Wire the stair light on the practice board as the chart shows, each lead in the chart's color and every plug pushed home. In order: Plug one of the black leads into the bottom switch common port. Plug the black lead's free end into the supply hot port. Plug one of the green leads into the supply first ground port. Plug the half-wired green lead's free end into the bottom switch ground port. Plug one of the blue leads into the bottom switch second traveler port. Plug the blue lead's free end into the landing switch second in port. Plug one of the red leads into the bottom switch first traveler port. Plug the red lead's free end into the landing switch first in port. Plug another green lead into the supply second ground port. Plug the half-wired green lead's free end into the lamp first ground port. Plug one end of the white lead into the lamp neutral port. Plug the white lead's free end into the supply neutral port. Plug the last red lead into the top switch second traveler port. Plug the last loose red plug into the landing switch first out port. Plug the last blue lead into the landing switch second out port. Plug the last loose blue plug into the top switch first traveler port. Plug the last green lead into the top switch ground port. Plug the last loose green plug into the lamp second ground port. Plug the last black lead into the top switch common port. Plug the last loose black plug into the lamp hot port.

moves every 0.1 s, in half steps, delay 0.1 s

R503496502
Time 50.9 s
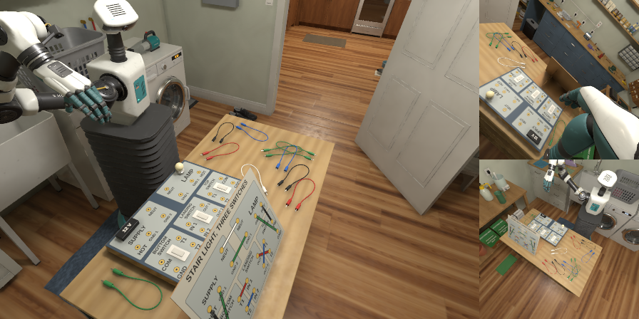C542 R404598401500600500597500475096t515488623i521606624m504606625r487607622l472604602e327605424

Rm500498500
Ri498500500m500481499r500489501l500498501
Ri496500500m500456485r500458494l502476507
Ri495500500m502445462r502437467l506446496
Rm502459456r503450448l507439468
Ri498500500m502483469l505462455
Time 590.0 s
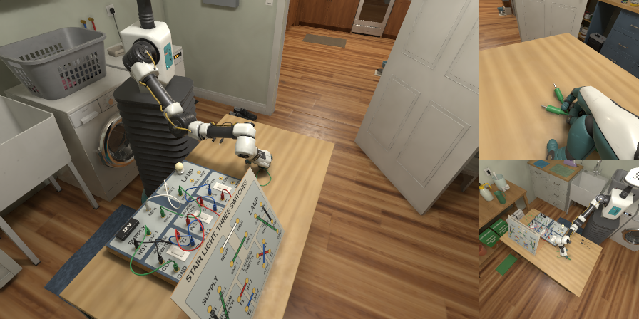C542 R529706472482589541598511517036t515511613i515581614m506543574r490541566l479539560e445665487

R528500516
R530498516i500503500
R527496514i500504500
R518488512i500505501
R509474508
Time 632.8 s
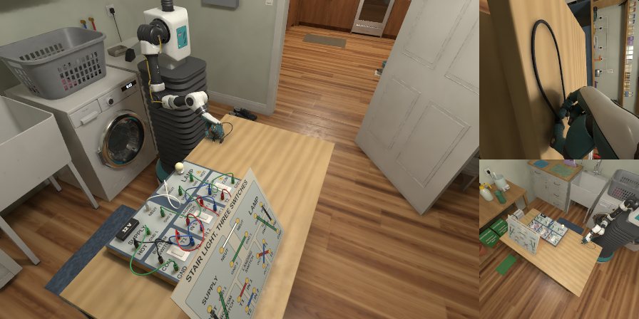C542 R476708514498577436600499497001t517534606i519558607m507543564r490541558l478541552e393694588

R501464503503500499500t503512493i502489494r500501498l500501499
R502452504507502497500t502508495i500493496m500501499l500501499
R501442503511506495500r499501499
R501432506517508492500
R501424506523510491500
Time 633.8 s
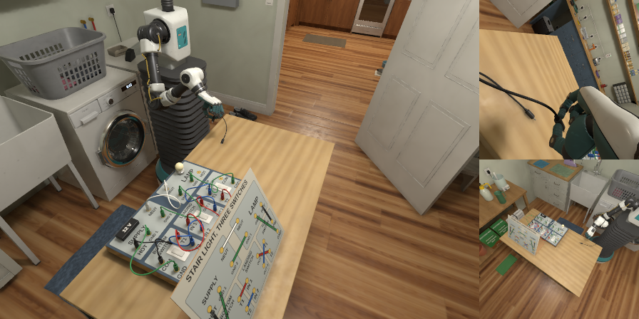C542 R476676515502593462598490482002t518534606i520558608m507545562r490543556l478542551e399683565

R500392507548520480500t501511494i501490495
R500394507549522478500t501513493i502489494
R500394507551522479500t502515491i503487492
R503396507550522481500t502517490i503485491
R505400503546522478500t502518488i503484489
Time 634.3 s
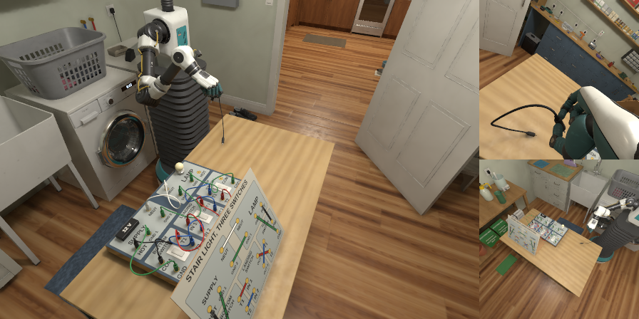C542 R477649518516599504590487459002t518534606i518558608m507545562r490543556l478542551e394662542

R510408500542524478500t502517490i503485491
R515418493537528477500t502514492i502488493
R521430487530530477500t501509495i500491495
R524438483525534478500t501508496i500493496
R526448479519536479500
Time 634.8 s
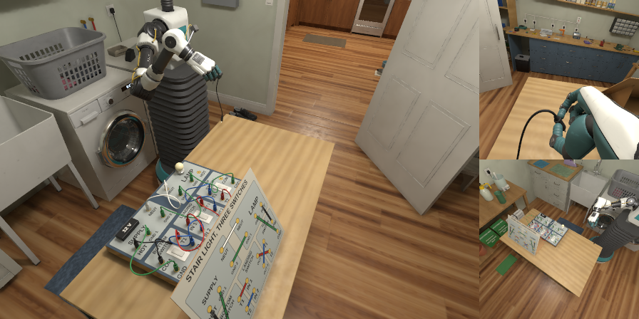C542 R481626517539586532575491434002t518534606i519558608m507545562r490543556l478542551e394649535

R529458479515540481500
R531468480511546483500t501509495i502492496
R532478481507550486500t501511494i502490495
R531486483503550488500t501513492i502489493
R529492486501548488500t502515491i502487492
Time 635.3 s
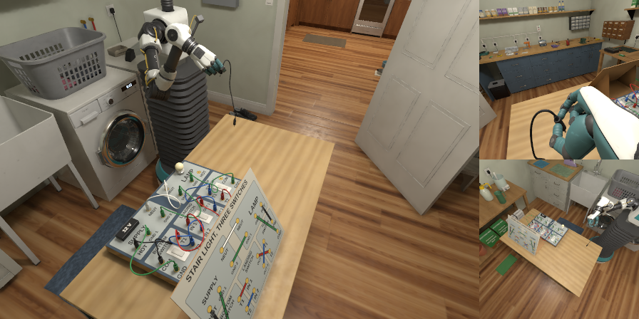C542 R490615511564573523542492410002t518534606i519558608m507545562r490543556l478542551e413653541

R524496490500544493500t502517490i503485491
R518496495501540496500t502518488i503484489
R513496502501534496500t502518489
R508496506501528496500t503520488i503482488
R504498508502522497500
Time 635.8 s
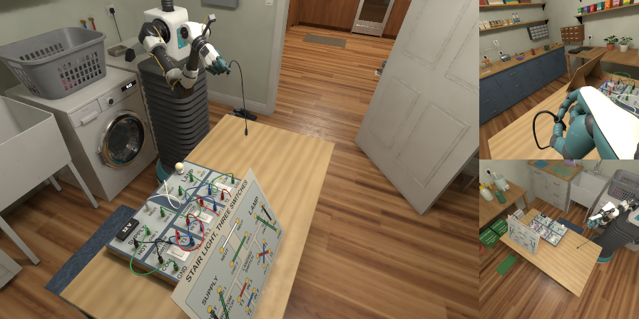C542 R496614507574567498505492400001t518535606i520558608m507545562r490543556l478542551e436657556

R502496508501516498500t502518490i502483490
R500496507501510498500t502515492i503486492
Rt501510495i502490495r500501499
Rt501508496i501492496
hold
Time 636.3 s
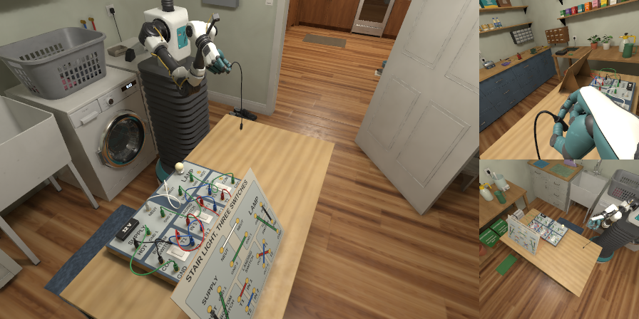C542 R497614507574566490492494401001t518535606i519557608m507545562r490543556l478542551e442658562

hold
hold
hold
R498496506
Ri502491495r500499501
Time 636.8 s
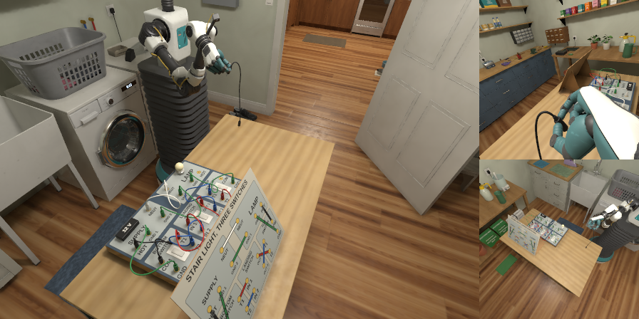C542 R497614507574566490492494401001t518535606i518557608m507545562r490544555l478542550e442658562

R498496503
hold
hold
hold
B503499500
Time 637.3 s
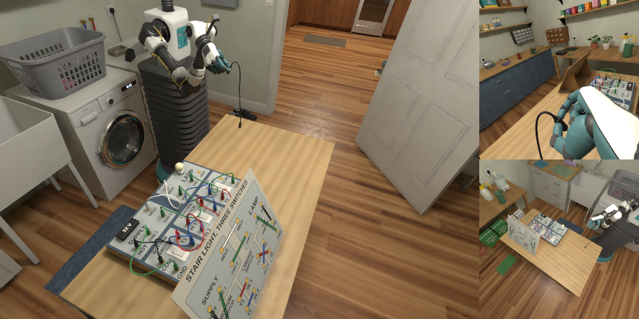C542 R497614507574566490492494401001t518535606i519557608m507545562r490543556l478542551e442658562

B511497500
B521494499
B530492499
B536490499
B539489499
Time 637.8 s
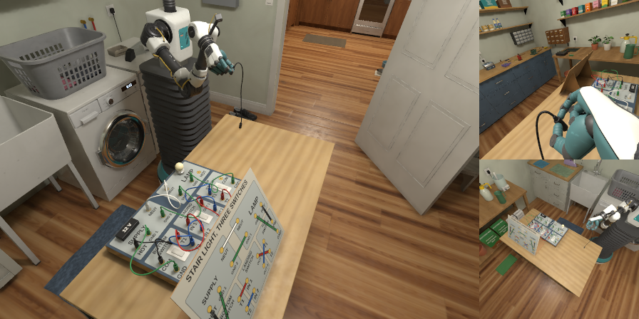C542 R501613502575566489492493401001t518535606i519557608m507545562r490543556l478542551e447658556

B539489499
B533491499
B526493499
R491488513 B517496500
hold
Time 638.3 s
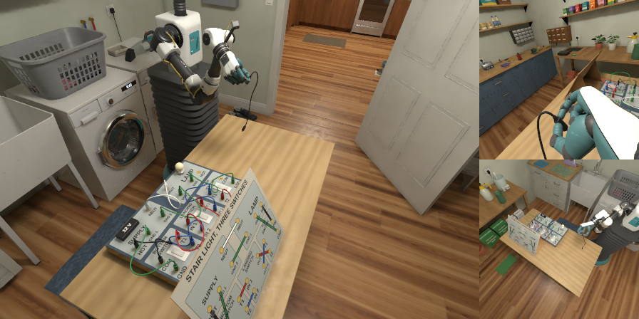C542 R516615487574566489491494401001t518535606i519557608m507545562r490543556l478542551e461658542

hold
hold
hold
hold
hold
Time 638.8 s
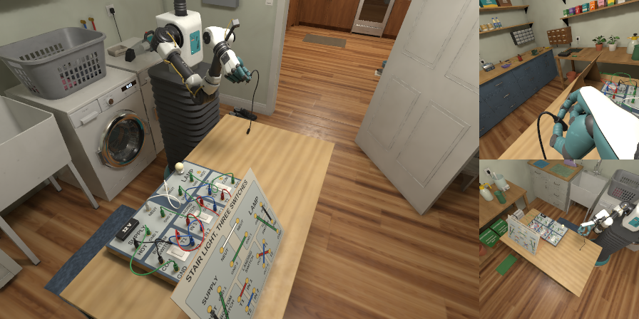C542 R516613487574566489491493401001t518535606i519557608m507545562r490543556l478542551e462658541

hold
hold
hold
hold
hold
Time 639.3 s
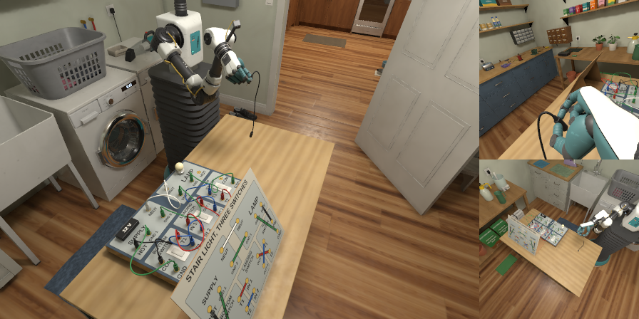C542 R517614486574566489491494401001t518535606i519557608m507545562r490543556l478542551e462658541

R502498501502504501500
R503496499503510499500
R503496502503516499500
R503500502503518499500
R503504502502518501500
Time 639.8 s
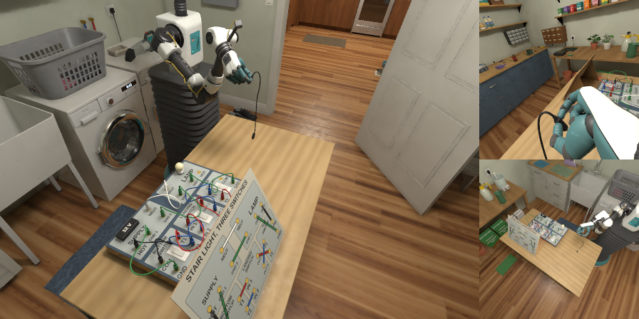C542 R517614486574566486485495401001t518535606i519557608m507545562r490543556l478542551e465657543

R504508501502518501500
R503516499504518501500
R501522498504518501500
R499526494503518499500
R495528489503518499500
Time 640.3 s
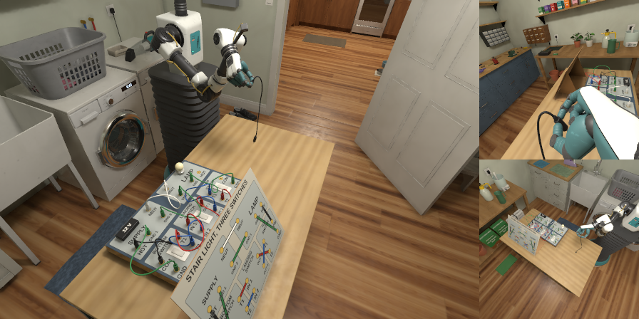C542 R518618485570567476469498405001t518535606i519557608m507545562r490543556l478542551e469657549

R490530483502514501500
R483532476502510501500
R475536469
R468536461
R464536454
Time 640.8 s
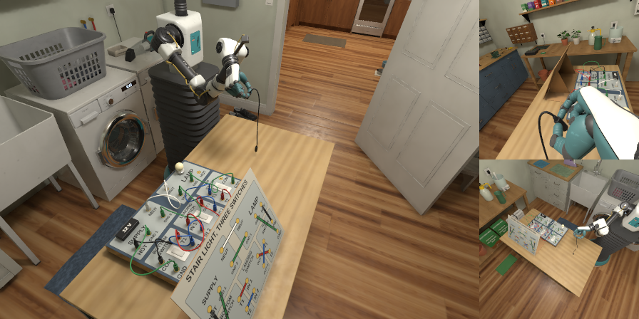C542 R515628478567568470458500409001t518535606i519557608m507545562r490543556l478542551e464663548

R462534450
R458534445
R454536440
R454538437
R455544438
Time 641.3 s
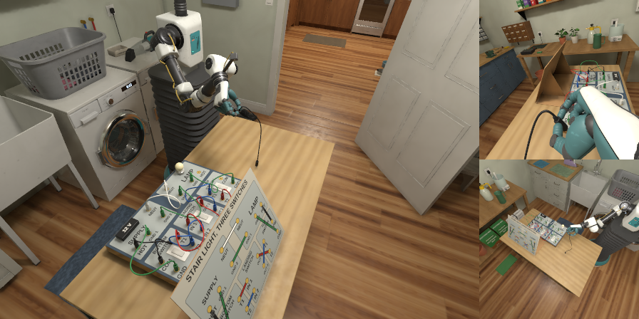C542 R505639463567568470458500409001t518535606i519557608m507545562r490543556l478542551e444667536

R457552442t501508497i501490494
R461558447
R466564455t501510496i502489493
R471568461t502512494i503487492
R477572467i503488492
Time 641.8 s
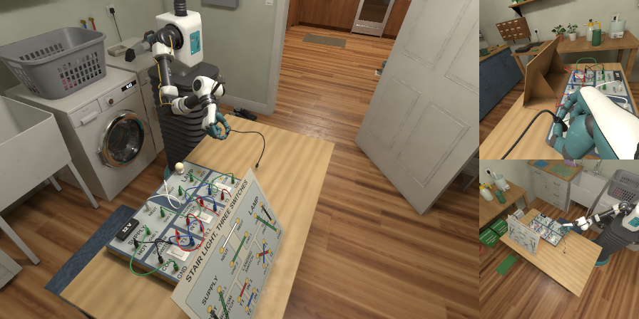C542 R494654447567568470459500409001t518535607i518557608m507545562r490543556l478542551e423669529

R479570474t501508496i502491494
R485566480
R489562485
R492552490
R495544494
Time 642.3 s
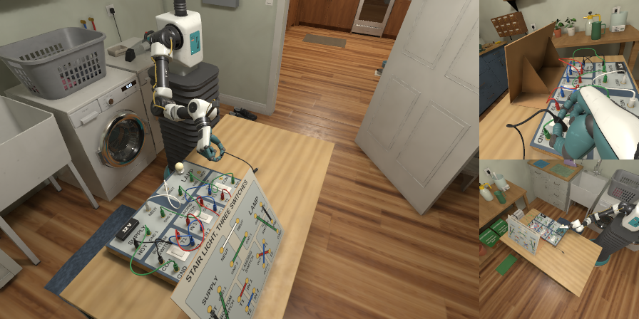C542 R490674439567568470459500409001t518535606i518557608m507545562r490543556l478542551e415672530

R497534498
R500526500
R501516503
R501508503
hold
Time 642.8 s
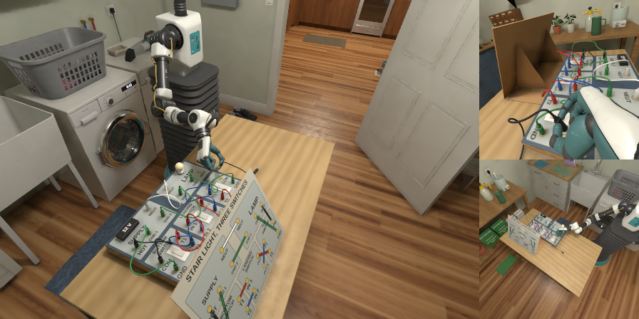C542 R489683437567568470459500409001t518535606i518557608m507545562r490543556l478542551e415674532

hold
R501496503
hold
R502498501497500501500
R509514497493500503500
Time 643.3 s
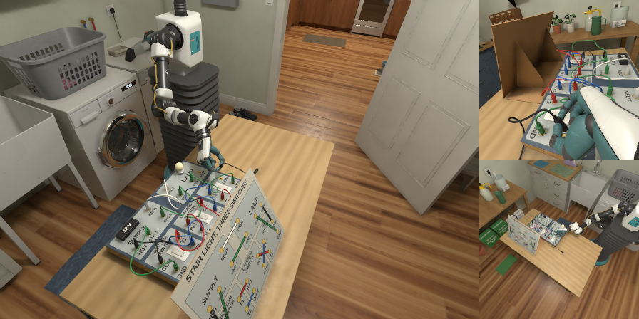C542 R489684437567568470458500409001t518535606i518557608m507545562r490543556l478542551e415674533

R517532492491498503500
R516536494492498504500
R510528500t500510496i502490494
R503512502t500509496i502491494
R499500502498500499500t500509495i502491495
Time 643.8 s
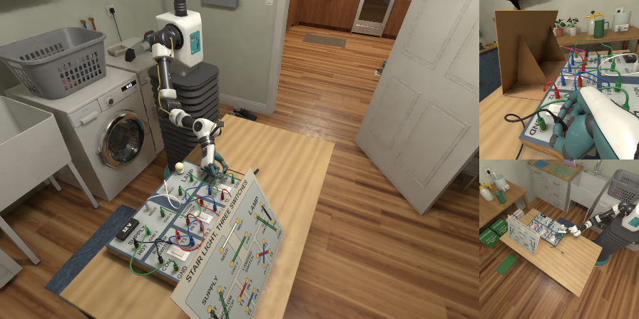C542 R493692436565568467459494409001t518535606i518557608m507545562r490543556l478542551e420676536

hold
hold
hold
hold
hold
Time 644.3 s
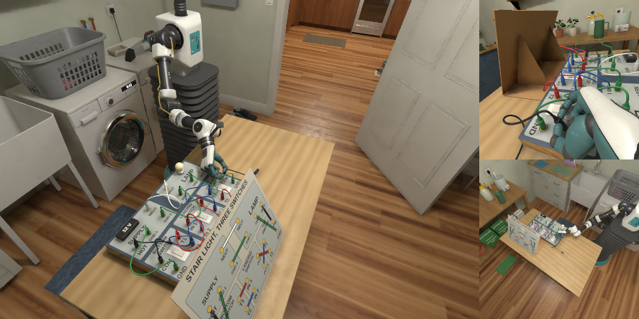C542 R492692435565568466459494409001t518535606i519557608m507545562r490543556l478542551e420676536

R499496504
R501496506
R501500506t501508497i501492496
R501502503
R499502502
R498500503
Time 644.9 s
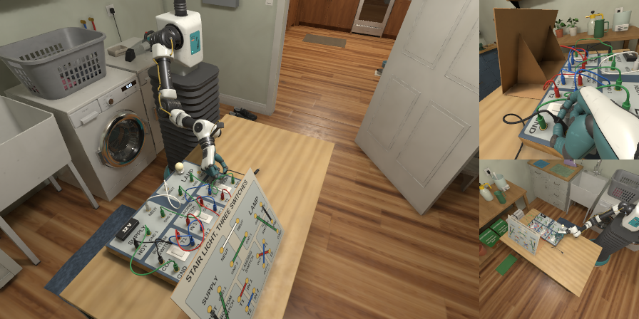C542 R493693436565568466459494409001t518535606i519557608m507545562r490543556l478542551e420677536

Ri501493496
Rt500507496
Rt501509496i502491496
Rt501508496i502492496
hold
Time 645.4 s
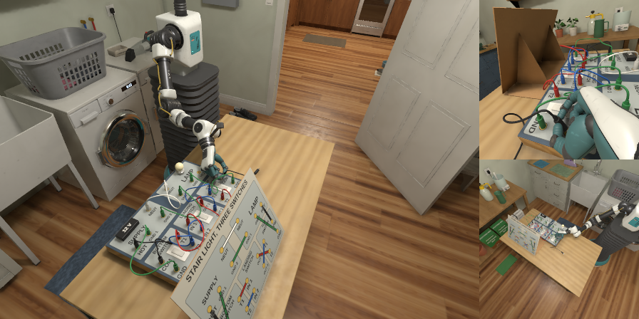C542 R492693436565568466459494409001t518535606i519557608m507545562r490543556l478542551e420677536

Rt500507497i500493496
Rt500508496
Rt500507497
hold
hold
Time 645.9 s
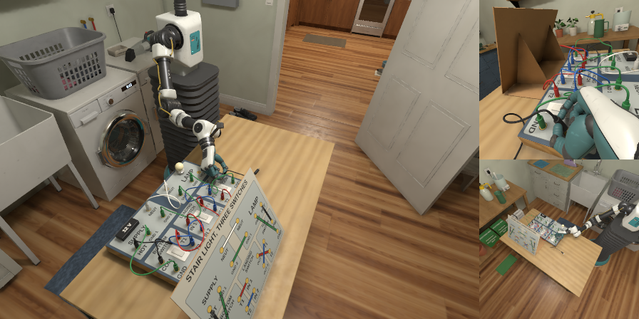C542 R492693436565568466459494409001t518535606i518557608m507545562r490543556l478542551e420677536

R497496505501500503500
R494494505t501509496i502492495
R491494506501500503500t500508496i501493496
R491494506502500504500
R493496507t500508496i501492496
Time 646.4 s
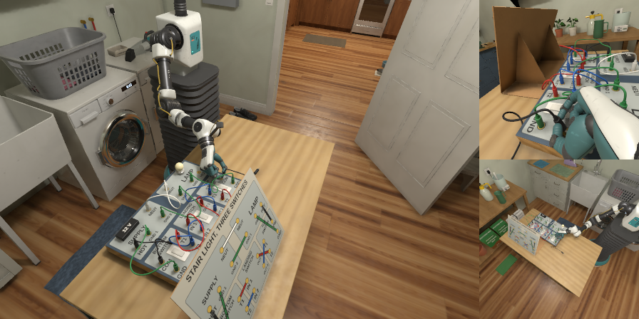C542 R491693436564570467460494409002t518534607i518557608m507545562r490543556l478542551e419677536

R491498506502500504500t500510495i502490495
R491498506t500508496i502492495
R491498506501500503500t500510495i502490494
Rt500511494i502489493
R498498503502500501500t500513494i502488493
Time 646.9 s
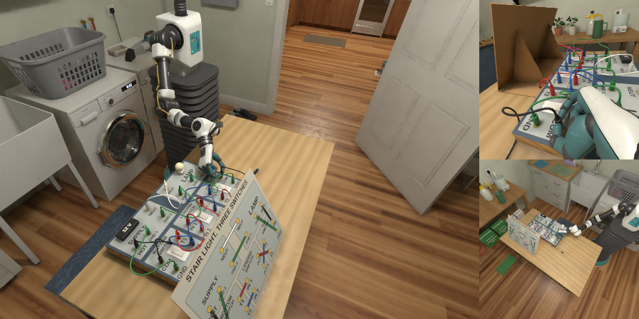C542 R489693437562572468460494409002t519534607i518558609m507545562r490543556l478542551e418677536

Rt501514493i503487492
Rt501515492i503485491
hold
hold
hold
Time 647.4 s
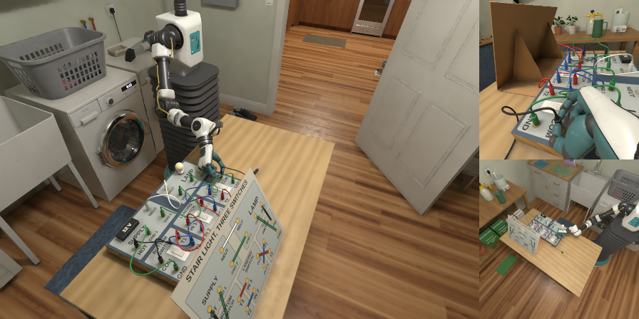C542 R489694437562572468460494409002t519534607i519557609m507545562r490543556l478542551e418676536

R498502503t501520488i503481487m500500501
R497508505t501522487i503480486
R497512505t501522486
R498516503i504480485
R498516503
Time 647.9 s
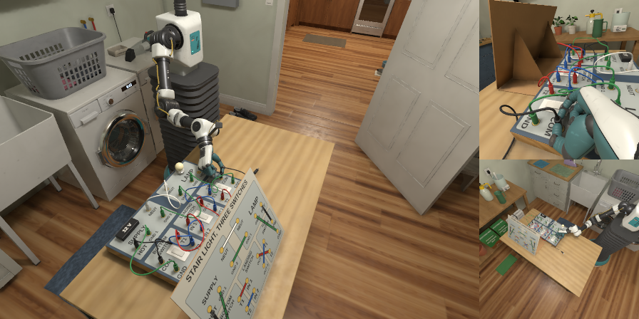C542 R489695437562572468460494409002t519535607i519558609m507545563r490543556l478542551e417677536

R498520503
R499524504
R499528504
hold
hold
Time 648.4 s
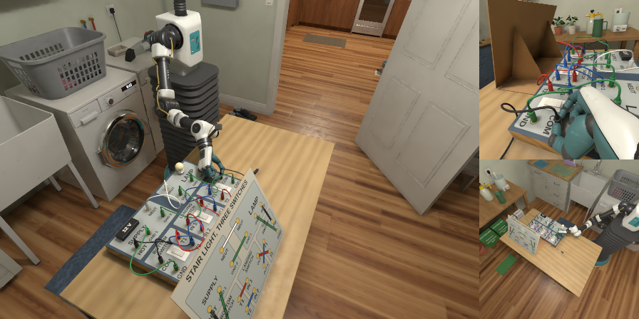C542 R489697437562571468460493409002t520535607i518558608m507545563r490543556l478542551e417677537

hold
R499506504
R499498504
R501494506
R501490506
hold
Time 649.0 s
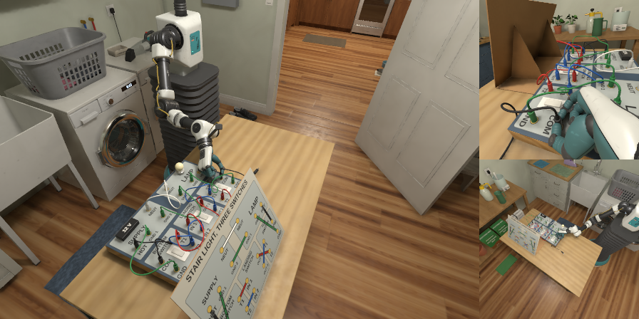C542 R489696437561572468460494409002t520535607i518557608m507545563r490543556l478542551e417677536

hold
Rt499512494i502489494
Rt500499500i500499500
Rt500497500i500502500
Rt501495500i500504499
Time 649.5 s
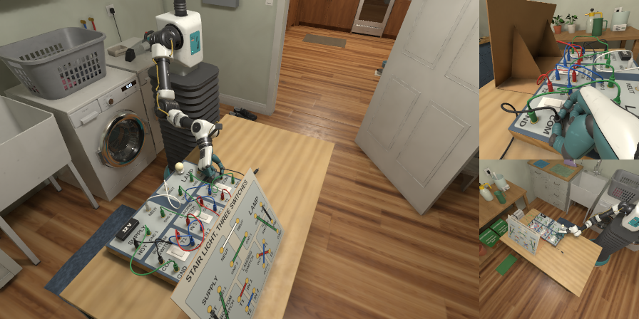C542 R489696438561572468460494409002t519535607i518558609m507545563r490543556l478542551e417677537

Rt500493500i499507499m500499503r500499502l500499501
Rt499497500i499506499m500499506r500497503l501497503
Rt498499499i500503499m500498507r500498506l501497504
Rm499500506r500499504l501499506
R499496502i500499500m499500505l500500505
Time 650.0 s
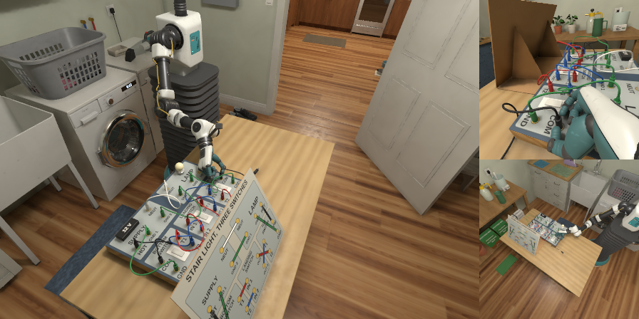C542 R489696438562572468460494409010t519529607i518565608m507543570r490540561l479539554e417677537

Rt499500500r500500502
Rm500500502r500500502l500500502
Rr500500502
R495490504r500500502
R487482508r500500502l501500501
R481468514r500500502
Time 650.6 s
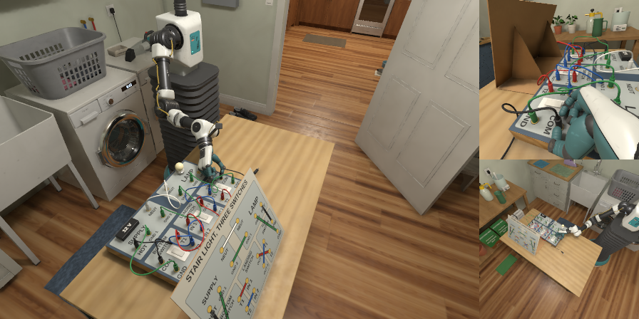C542 R489695438562572468460494409010t517529606i517565608m506543574r490540564l478539559e417677536

R476450517
R475430515
R480416511
R489400509498498503500
R496390509497496508500
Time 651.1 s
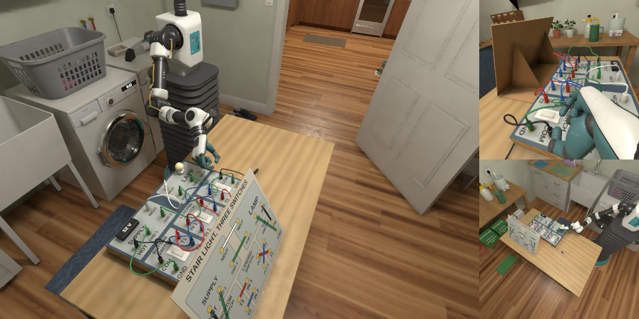C542 R483681441562572468460494409010t517529606i517565608m506543574r490540566l479539560e407673532

R507386515497490512500
R521390526495482518500
R541410543495474521500
R561448556499466523500
R578486563500460522500
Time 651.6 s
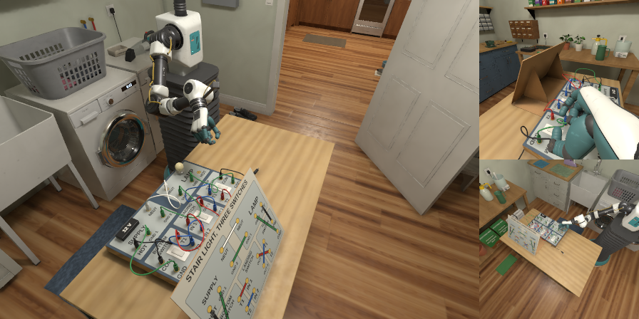C542 R487654446556578473473486405010t517529606i517565608m506543574r490540566l479539560e414666525

R589518565499458519500
R592542563499456516500
R593552559500454514500
R581550548499458512500
R563540538499466509500
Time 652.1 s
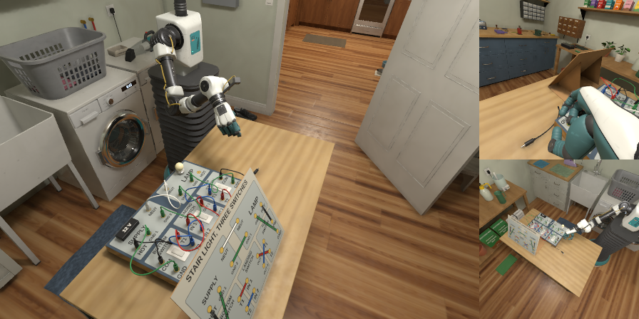C542 R509661463548587493514484402010t517529606i517565608m506543574r490540566l479539560e434671534

R536524525499478504500
R514508512
hold
hold
hold
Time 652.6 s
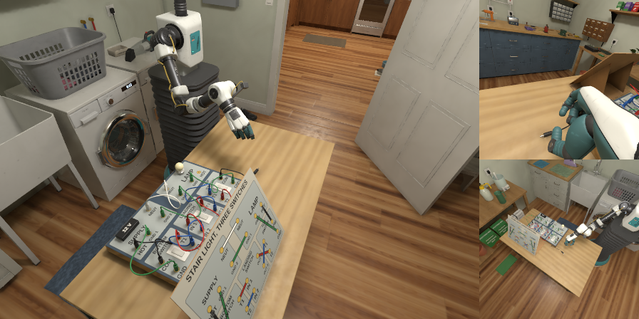C542 R518667469545589501532485406010t517529606i517565608m506543574r490540566l479539560e439672538

R501496503
B499494502
B498483506
R494498498500500500500 B497473510
B496466513
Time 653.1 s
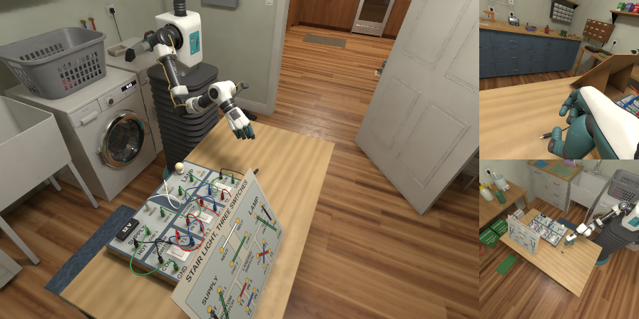C542 R518667467545589501533484407010t517529606i517565608m506543574r490540566l479539560e438672535

B496461514
B496462514
B496467512
B497475510
B498486506
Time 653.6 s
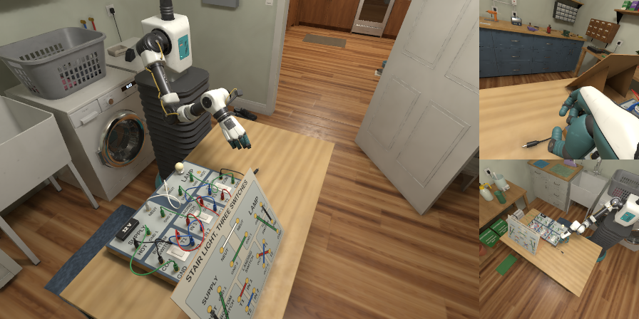C542 R514668454545589503537485408010t517529606i517565608m506543574r490540566l479539560e432672520

hold
hold
hold
R497498498
hold
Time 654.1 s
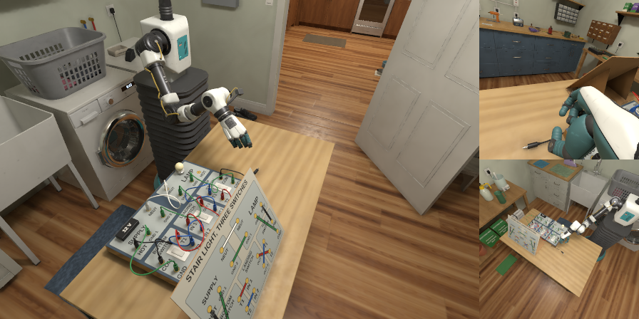C542 R515667455544590503538485409010t517529606i517565608m506543574r490540566l479539560e431672518

hold
hold
hold
hold
hold
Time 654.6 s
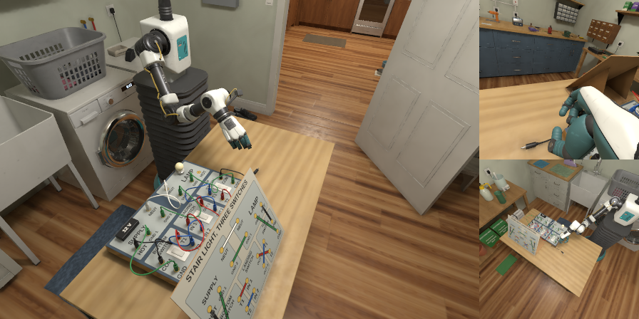C542 R514667454544590503538485409010t517529606i517565608m506543574r490540566l479539560e431672517

R509492504503488499500
R520490506504474501500
R528492512505460503500
R531502519507450507500
R524526519508450510500
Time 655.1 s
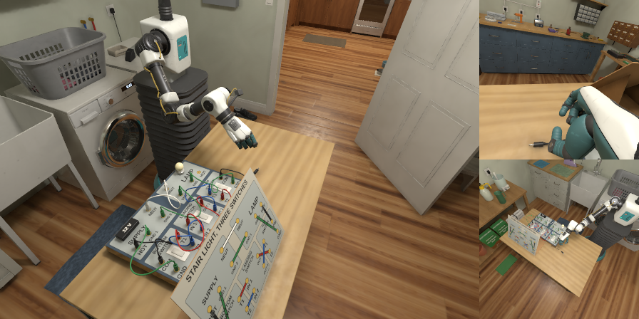C542 R519667456540590516557489419010t517529606i517565608m506543574r490540566l479539560e432669514

R515554517508454510500
R508584510507462507500
R502602504509472504500
R498602499510484500500
R498590499508492498500
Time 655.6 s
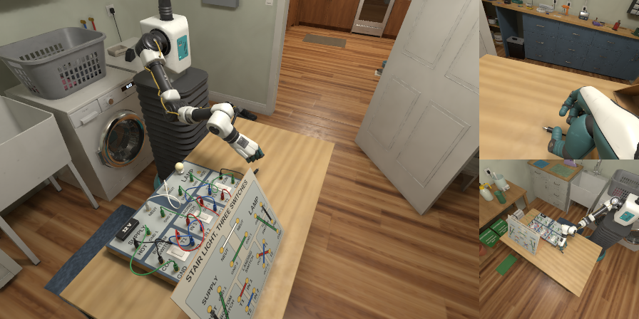C542 R522687459525590535583499444010t517529606i517565608m506543574r490540566l479539560e435664511

R497562501
R499538504
R499516504498500499500
hold
hold
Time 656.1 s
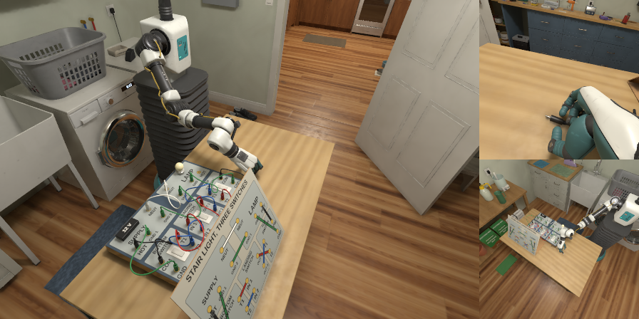C542 R522701459525589538584500446010t517529606i517565608m506543574r490540566l479539560e435665512

hold
hold
R499496502
hold
R499494502
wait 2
R498496503
R503506499
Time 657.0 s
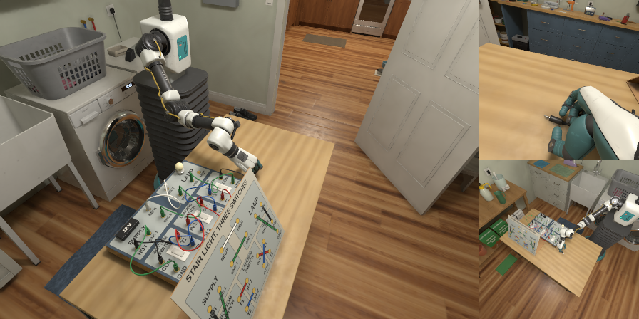C542 R522700459525589538584500445010t517529606i517565608m506543574r490540566l479539560e435665512

R513522495
R519530494499500502500
R515528496
R507524500
R499520502
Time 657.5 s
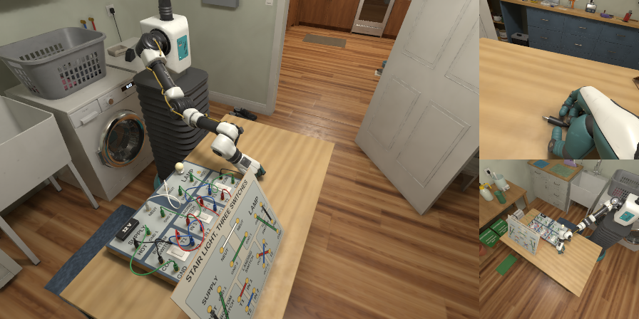C542 R525707457524589538584501446010t517529606i517565608m506543574r490540566l479539560e440660512

R496512502
R497504505
hold
hold
Rt500505500i501495500
hold
